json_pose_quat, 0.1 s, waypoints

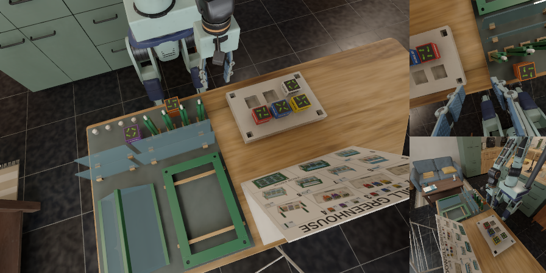R 380 109 182, 1 0 -100, 0 -100 0, 59. Base. Camera 749 -22 673, -37 7 -93, 30 95 -4
{"arm": {"position": [0.380, 0.109, 0.182], "rotation": [0.001, -1.000, 0.001, -0.003], "gripper": 0.059}, "base": [0.000, 0.000, 0.000]}

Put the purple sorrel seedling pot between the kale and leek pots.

{"arm": {"position": [0.381, 0.008, 0.194], "rotation": [0.000, -1.000, 0.000, 0.000], "gripper": 0.058}}
